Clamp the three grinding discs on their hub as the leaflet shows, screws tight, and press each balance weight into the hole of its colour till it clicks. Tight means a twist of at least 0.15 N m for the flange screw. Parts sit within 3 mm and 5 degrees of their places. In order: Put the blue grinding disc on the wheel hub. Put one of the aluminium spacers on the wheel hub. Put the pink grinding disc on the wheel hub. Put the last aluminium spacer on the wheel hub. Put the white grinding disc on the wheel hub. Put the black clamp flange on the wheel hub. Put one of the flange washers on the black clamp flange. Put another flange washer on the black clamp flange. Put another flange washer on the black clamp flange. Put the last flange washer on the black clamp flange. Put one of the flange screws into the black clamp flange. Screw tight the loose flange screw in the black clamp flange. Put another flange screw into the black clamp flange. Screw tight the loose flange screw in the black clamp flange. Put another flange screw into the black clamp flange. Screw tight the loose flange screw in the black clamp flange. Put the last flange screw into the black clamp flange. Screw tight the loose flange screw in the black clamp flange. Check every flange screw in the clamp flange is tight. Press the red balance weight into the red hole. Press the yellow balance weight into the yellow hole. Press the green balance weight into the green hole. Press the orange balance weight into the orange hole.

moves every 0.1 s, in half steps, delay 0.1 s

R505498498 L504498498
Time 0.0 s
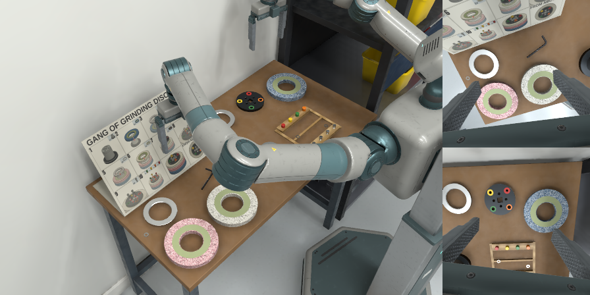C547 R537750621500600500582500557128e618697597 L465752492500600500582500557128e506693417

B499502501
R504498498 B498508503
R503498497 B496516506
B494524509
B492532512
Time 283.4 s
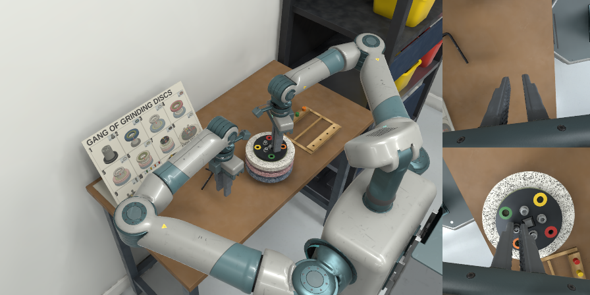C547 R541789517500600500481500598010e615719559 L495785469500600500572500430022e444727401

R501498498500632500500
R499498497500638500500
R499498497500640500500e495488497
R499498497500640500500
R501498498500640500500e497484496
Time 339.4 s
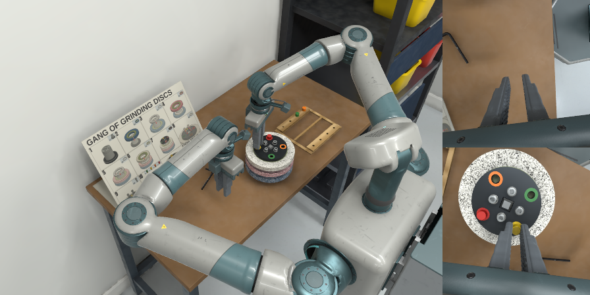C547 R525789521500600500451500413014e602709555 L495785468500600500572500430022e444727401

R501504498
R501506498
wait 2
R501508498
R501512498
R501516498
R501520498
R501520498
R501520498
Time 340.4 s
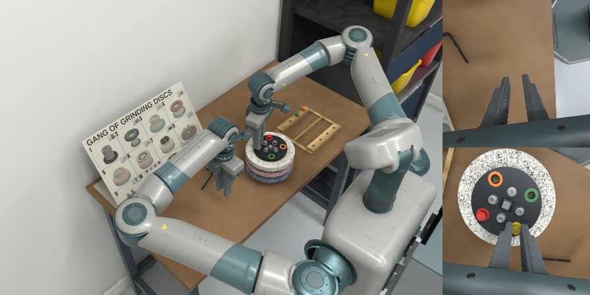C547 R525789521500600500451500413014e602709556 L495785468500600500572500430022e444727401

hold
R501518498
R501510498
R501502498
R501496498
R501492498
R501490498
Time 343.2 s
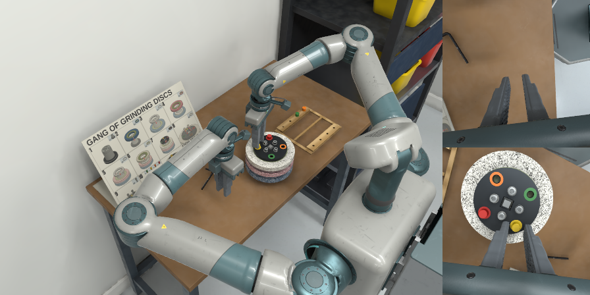C547 R525786521500600500451500413026e603708555 L495785468500600500572500430022e444727401

hold
hold
R512484511501502498500
R524468528501504498500
R540448554500506500500
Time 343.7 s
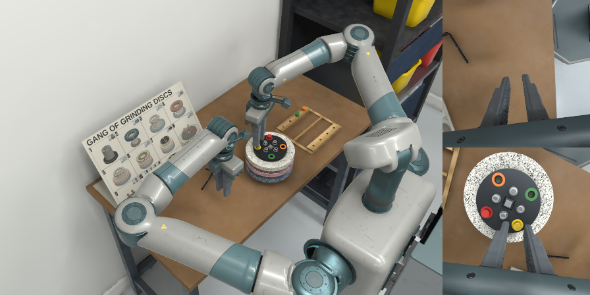C547 R526784523500600500451500413026e603708555 L494785469500600500572500430022e444727401

R555440573500508500500
R565442589500510500500e586494503
R571450594500510500500
R573466600500510500500
R576480601501510498500
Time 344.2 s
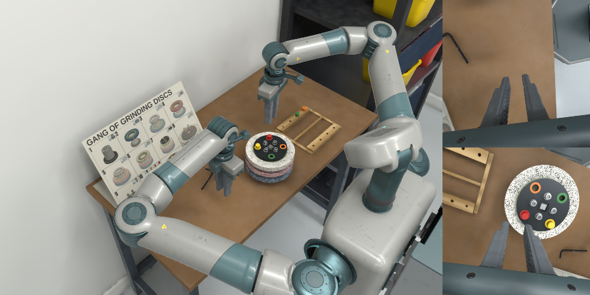C547 R539772543500600499445499417026e624707556 L495785469500600500572500430022e444727401

R576500603503510499500
R575516601503510499500e568530499
R573538595503510499500e559532499
R568554591501512498500
R561572583501512498500
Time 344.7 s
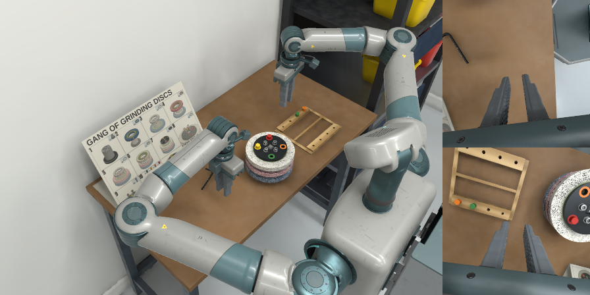C547 R554776563500600500439500421026e637712557 L495785469500600500572500430022e444727401

R554588575503510499500
R552596566503510499500
R549600563502510501500
R546596559502510501500
R540588554502508501500
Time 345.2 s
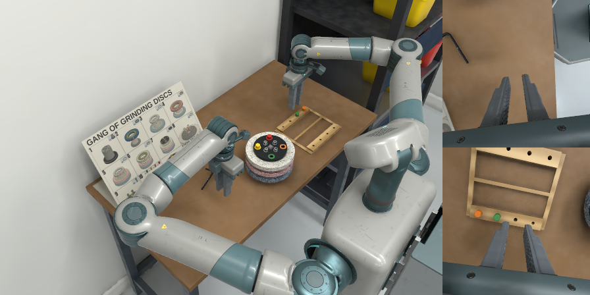C547 R566798581500600499432500426026e647725557 L495785469500600500572500430022e444727401

R533570541502506501500e506522501
R523550530503504499500
R512526515
R504510504502502501500
R503500499
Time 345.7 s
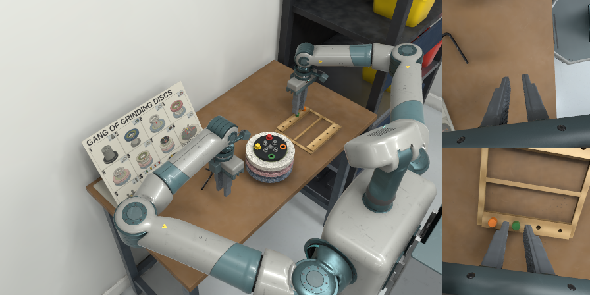C547 R570809588501600500430500429026e649728557 L495785469500600500572500430022e444727401

hold
hold
hold
R497508496
R498518495
R498524495
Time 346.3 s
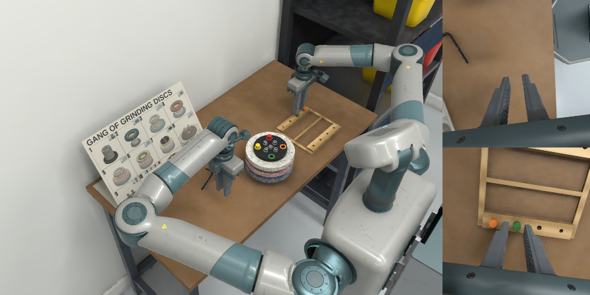C547 R570809588500600500430500429026e649728557 L495785469500600500572500430022e444727401

R499520497
R499512497500500500500
hold
hold
R501498498500500500474
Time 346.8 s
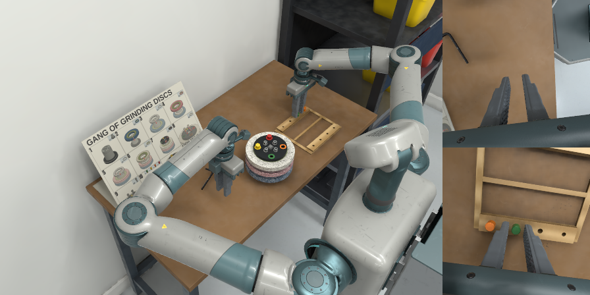C547 R570813587500600500430500429026e648729557 L495785469500600500572500430022e444727401

hold
hold
hold
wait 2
R500486496
R500474496
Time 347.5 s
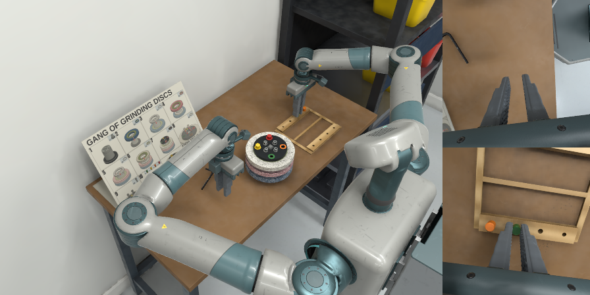C547 R570814588500600500430500429014e648729557 L495785469500600500572500430022e444727401

R499464497
R497458492
R488440471500502500500
R478422446500506500500
R466410425500508500500e487466500
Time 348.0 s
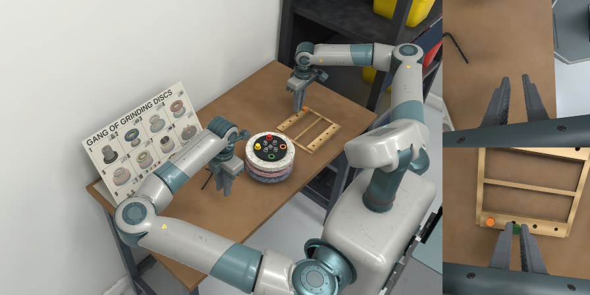C547 R569805585500600500429500429014e649728557 L495785469500600500572500430022e444727401

R461410413500510500500e479462501
R458416405498510499500e472460502
R457424400498510499500e465460503
R453434393498510499500
R449444389498510499500
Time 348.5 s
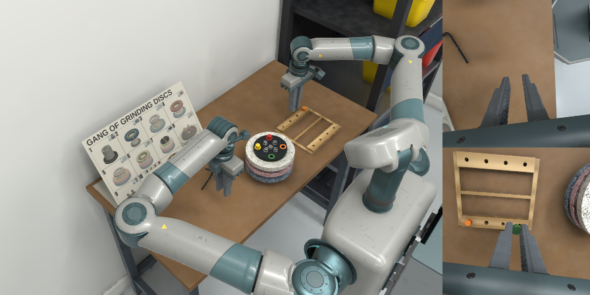C547 R561787566500600501424500435014e646720556 L495785469500600500572500430022e444727401

R449460384498512499500
R446472381498512499500
R447484379500510500500e427464503
R445492378500510500500e420462502
R445496378499510502500e415466500
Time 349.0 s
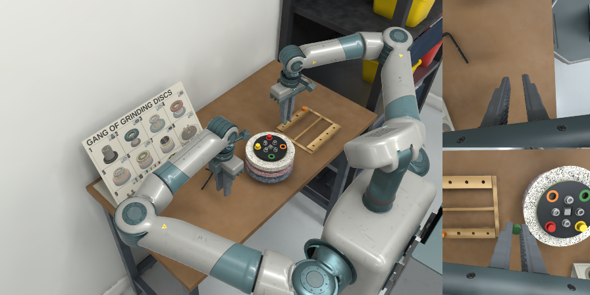C547 R550780541501600501419501441014e634712557 L495785469500600500572500430022e444727401

R445498378497510501500e410466497
R448498382497510501500
R453498393497508501500
R465500415498506499500
R474504440500504500500
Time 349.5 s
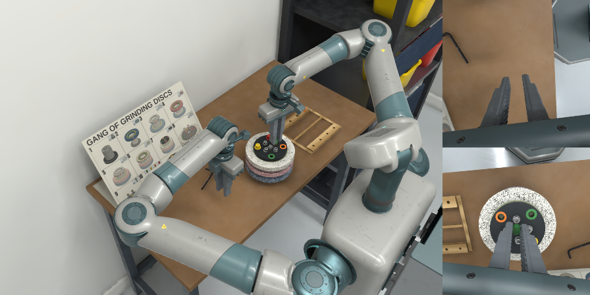C547 R539780516501600501415501447014e615704555 L495785469500600500572500430022e444727401

R486514466500504500500
R494520481499502502500
R498526490
R500524496
R501516498
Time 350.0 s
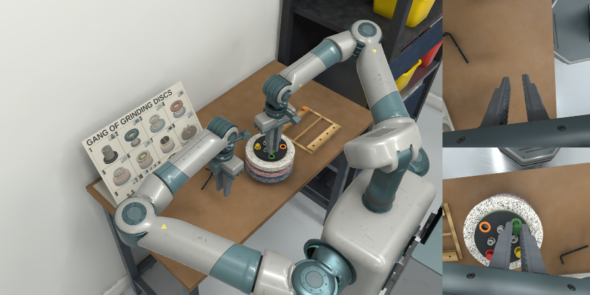C547 R536784510500600500414500449014e607705555 L495785469500600500572500430022e444727401

R501506498
hold
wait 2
R501502498
R501506498
R501508498
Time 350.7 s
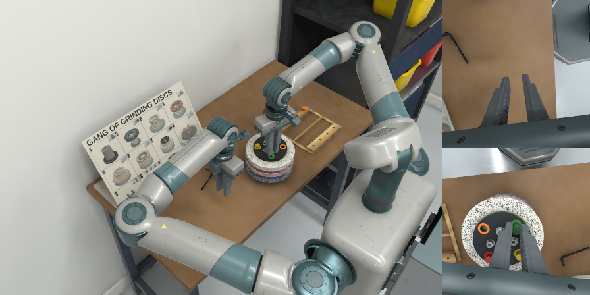C547 R536786510500600500414500449014e607705555 L495785469500600500572500430022e444727401

R499508497
R499508497
R499508497
R501506498
R501504498
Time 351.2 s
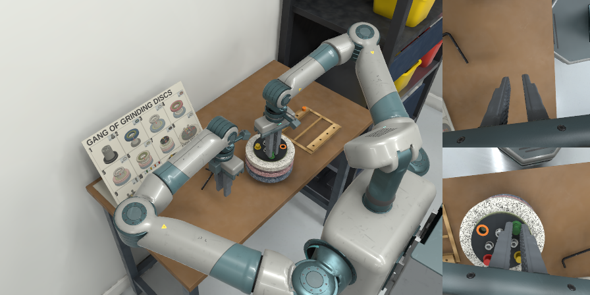C547 R536788510500600500414500449014e607707556 L495785469500600500572500430022e444727401

R501504498
hold
R501502498
R501502498
R501504498
R501506498
hold
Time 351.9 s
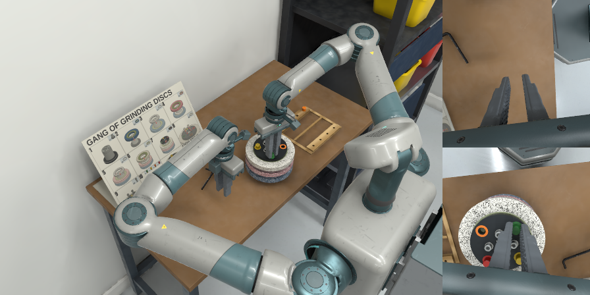C547 R536789510500600500414500449014e607707556 L495785468500600500572500430022e444727401

hold
R501508498
R501512498e494502499
R501516498
R501520498
R501520498
R501520498
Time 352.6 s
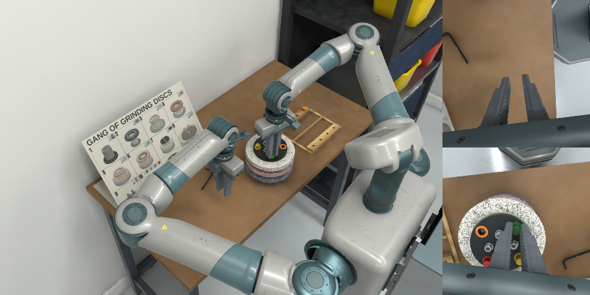C547 R536789510500600500414500449014e606707555 L495785468500600500572500430022e444727401

hold
R501518498
R501510498
R501500498
R501494498
R499492497
R499490497
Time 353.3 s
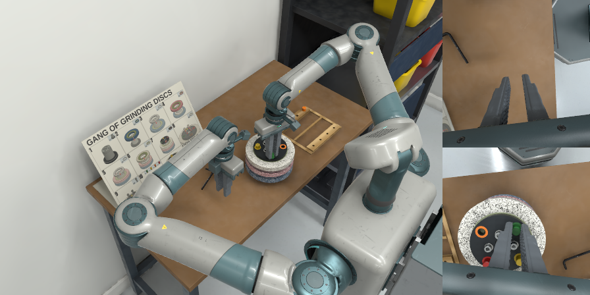C547 R536790510500600500414500449014e606707555 L494785469500600500572500430022e444727401

hold
hold
R502498496
hold
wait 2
R502498496500500500512
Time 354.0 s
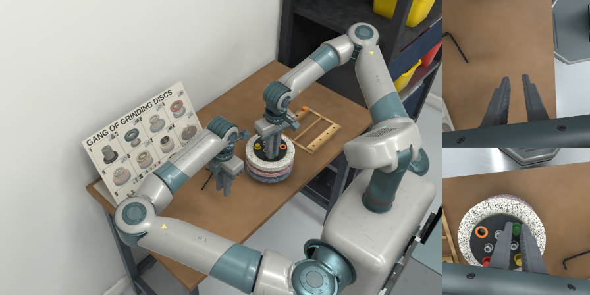C547 R537790510500600500414500449014e607707556 L495785469500600500572500430022e444727401

hold
hold
R499490497
R498478499
R498472499
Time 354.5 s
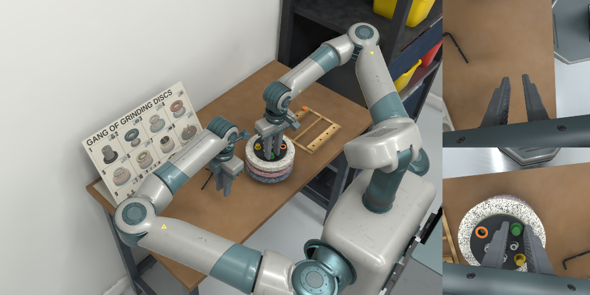C547 R537789510500600500414500449026e607707556 L495785469500600500572500430022e444727401

R501476498
R501484498
hold
hold
hold
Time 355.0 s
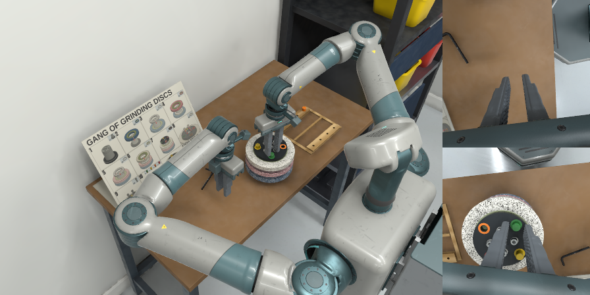C547 R536785510500600500414500449026e607705555 L495785468500600500572500430022e444727401

R509482513
R520466532500498500500
R533448559500494500500
R544442581500492500500
R553444599500492500500e591508501
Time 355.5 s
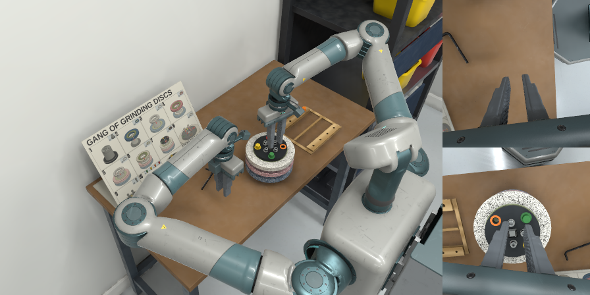C547 R540779517500600500415500447026e613705556 L494785468500600500572500430022e444727401

R558454608501492498500e589514500
R560468611501492498500e584518498
R559480613503492499500
R561490614503492499500
R561500614503492499500
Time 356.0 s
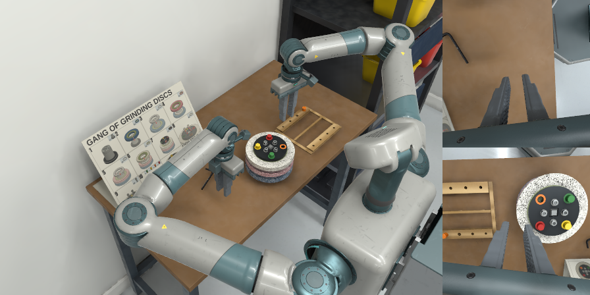C547 R552772542500600499419500442026e634708556 L495785469500600500572500430022e444727401

R561512614501490498500
R560526611503490499500e549532496
R559544606503490499500
R554560601503492499500
R550574592503492499500
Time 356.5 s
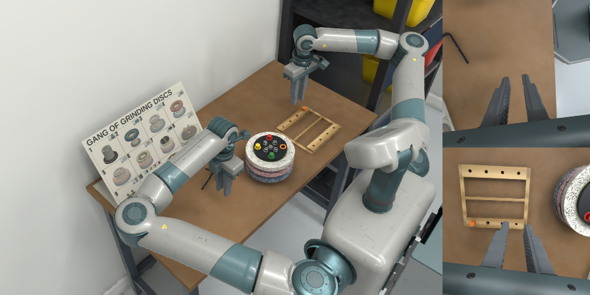C547 R564777567500600499423500436026e647716555 L495785469500600500572500430022e444727401

R546584586503492499500
R543592580503492499500
R542596577502492501500
R539594574502492501500
R535586567502492501500e498526504
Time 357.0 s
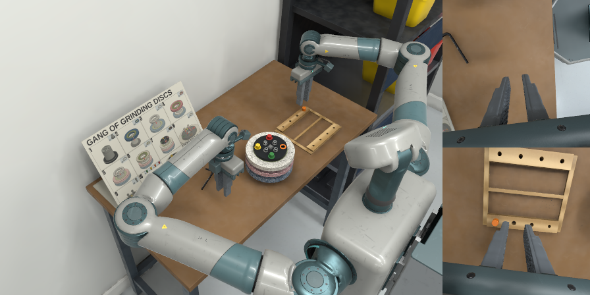C547 R574796586501600499427500432026e653725555 L495785469500600500572500430022e444727401

R529568553e496516503
R519548537503496499500
R511526519
hold
R502500501502500501500
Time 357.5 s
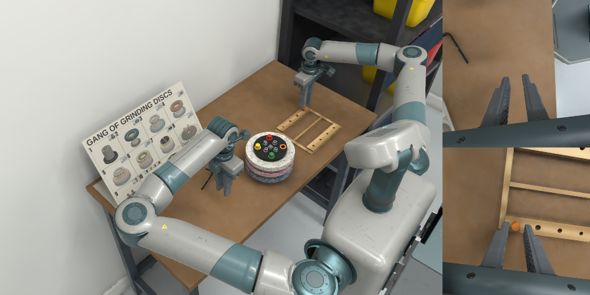C547 R578809595501600499429500429026e653729556 L495785469500600500572500430022e444727401

hold
hold
hold
R498508495
R498518495
R498522495
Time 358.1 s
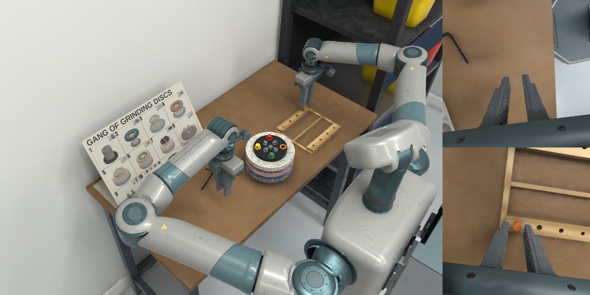C547 R578809596500600500429500429026e653729556 L495785469500600500572500430022e444727401

R499520497
R499512497
hold
hold
R501498498500500500474
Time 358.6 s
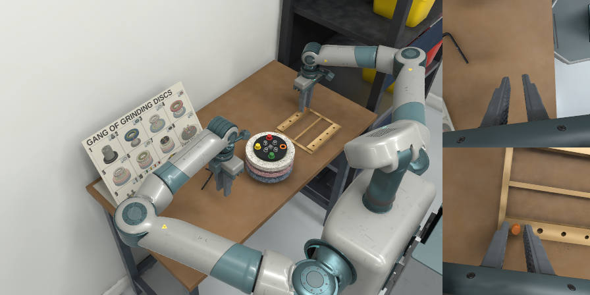C547 R578813595500600500429500429026e652731556 L495785469500600500572500430022e444727401

hold
hold
hold
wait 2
R500486496
R500474496
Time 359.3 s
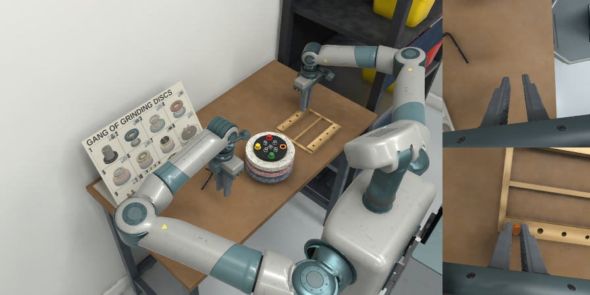C547 R578813596500600500429500429014e652731556 L495785469500600500572500430022e444727401

R500464496
R498458490
R485450463500496500500
R469444428500492500500
R457444400500488500500
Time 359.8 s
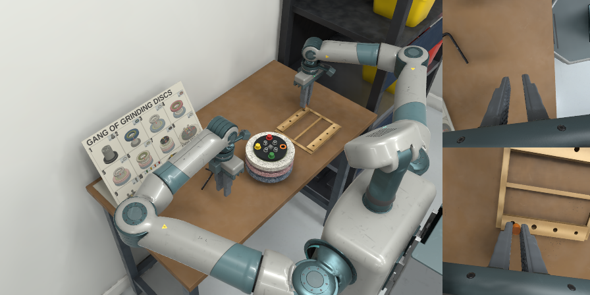C547 R577806592500600500430500428014e653729555 L495785469500600500572500430022e444727401

R452450386500488500500e486474502
R450456381500488500500
R450456378498488499500
R450458378498488499500
R448458377498486499500
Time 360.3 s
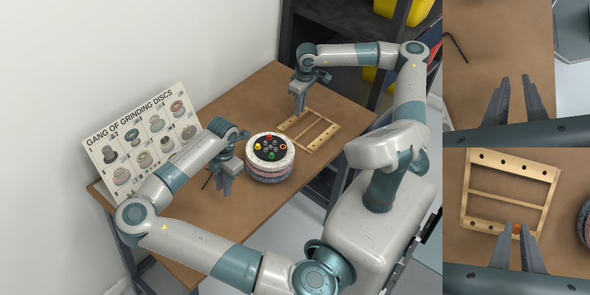C547 R566794565500600501438501422014e650723556 L495785469500600500572500430022e444727401

R448458377497486501500
R448458377497488501500e437462509
R448458377497488501500
R450458378498488499500
R450460383498488499500
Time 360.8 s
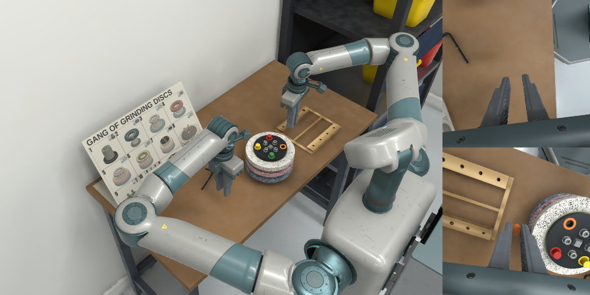C547 R555786539500600501445501416014e638715557 L495785469500600500572500430022e444727401

R454464392498488499500
R465472415e436466499
R477484439497494501500e454474497
R487500464499496502500
R493514479
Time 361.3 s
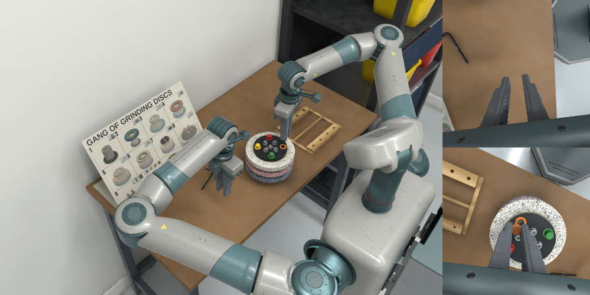C547 R548781523500600500451500413014e625709557 L495785469500600500572500430022e444727401

R496522489
R498524495
hold
hold
R501500498
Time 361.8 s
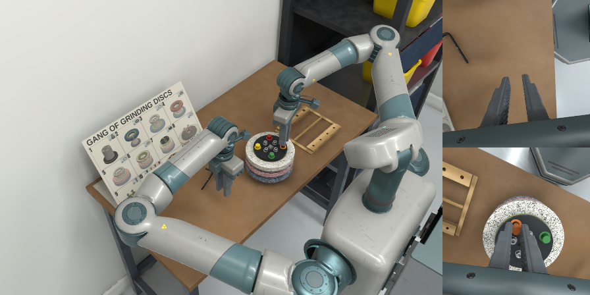C547 R548785522500600500451500413014e624710557 L495785469500600500572500430022e444727401

hold
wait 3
R502502496
R501504498
R499508497
R499508497
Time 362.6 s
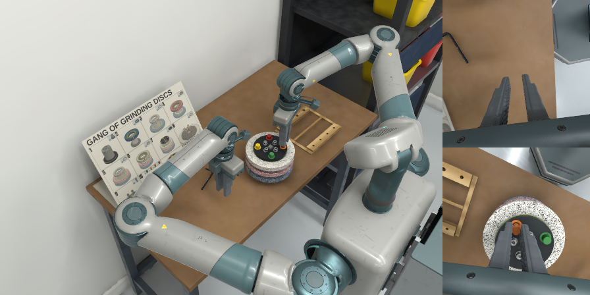C547 R548786522500600500451500413014e624711558 L495785469500600500572500430022e444727401

R499508497
R501506498
R501506498500500500500
R499504497
R499504497
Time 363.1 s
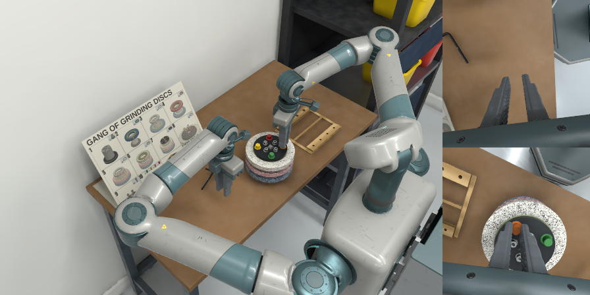C547 R548788522500600500451500413014e624712558 L495785469500600500572500430022e444727401

hold
R501502498
R501502498
R501504498
hold
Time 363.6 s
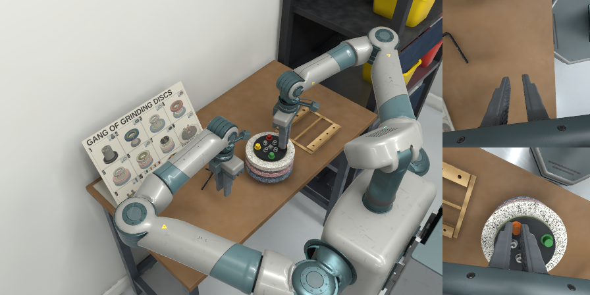C547 R548789522500600500451500413014e624712558 L495785468500600500572500430022e444727401

hold
R501510498
R501514498
R501518498
R501522498
R499522497
R499524497
hold
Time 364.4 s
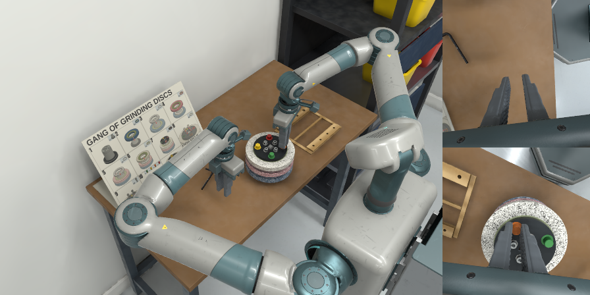C547 R548789522500600500451500413014e624713558 L495785468500600500572500430022e444727401

hold
R501510498
R502500496
R502494496
R500490496
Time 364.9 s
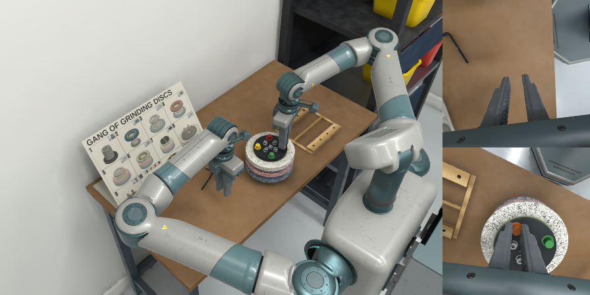C547 R548790522500600500451500413014e623713558 L495785469500600500572500430022e444727401

hold
hold
R499490497
hold
hold
R500496496
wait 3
R499498497
hold
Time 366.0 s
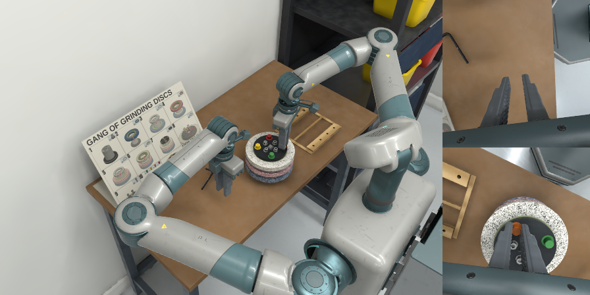C547 R548790522500600500451500413014e623713558 L495785469500600500572500430022e444727401

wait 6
R499498497500500500512
hold
hold
hold
hold
R502488496
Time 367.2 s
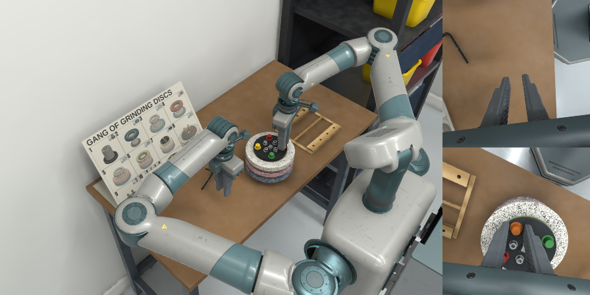C547 R547790522500600500451500413026e623713558 L495785469500600500572500430022e444727401

R502476496
R500472496
R499476497
R501484498
hold
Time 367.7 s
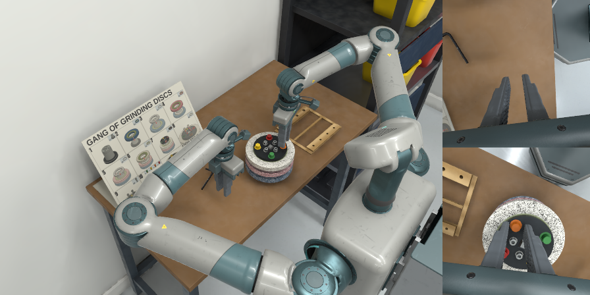C547 R547786522500600500451500413026e624712558 L495785469500600500572500430022e444727401

hold
R500498496
hold
hold
R501474498
R508452502
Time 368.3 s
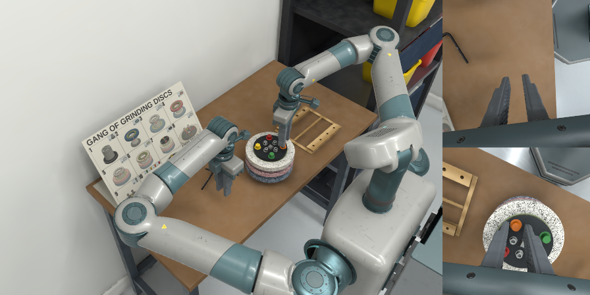C547 R548785522500600500451500413026e624711558 L495785469500600500572500430022e444727401

R534438522
R563442543500500500534
R587450562e607512487
R599458570e616520483
R598462568
